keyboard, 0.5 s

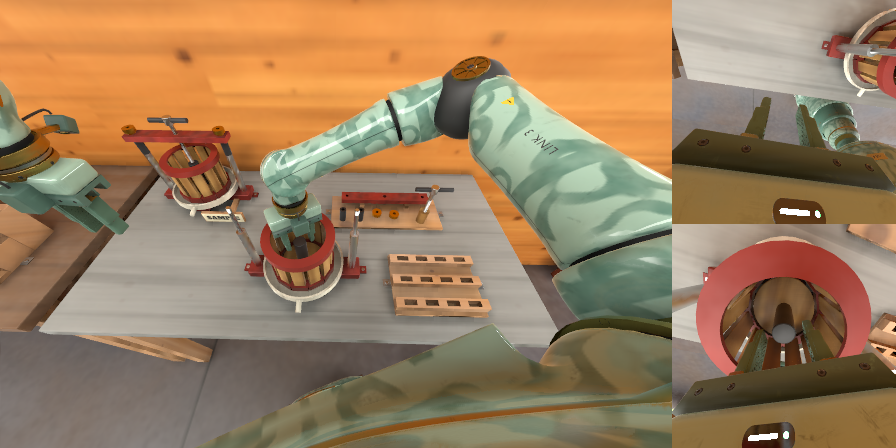R -90 458 314, 0 100 0, 88 0 48, 50. L -391 298 236, 0 100 0, 100 0 -10, 36. Base. Camera 1391, 0 78 62, 100 0 0

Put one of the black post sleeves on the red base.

R> r102 s1
